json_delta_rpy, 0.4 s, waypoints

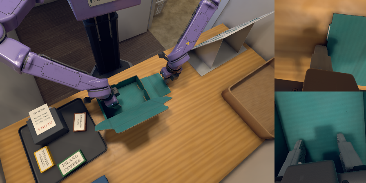R 482 -148 18, 0 27 -96, 100 1 0, 60. L 490 155 12, 0 0 -100, -4 -100 0, 0. Base. Camera 748 -216 713, -35 25 -90, 46 89 7

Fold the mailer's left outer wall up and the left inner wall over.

{"right": {"position": {"x": 0.0, "y": 0.1, "z": -10.8}, "rotation": {"roll": 0.3, "pitch": 0.1, "yaw": -0.1}}, "left": {"position": {"x": 1.9, "y": -3.9, "z": 4.9}, "rotation": {"roll": -2.9, "pitch": -1.4, "yaw": 0.0}}}
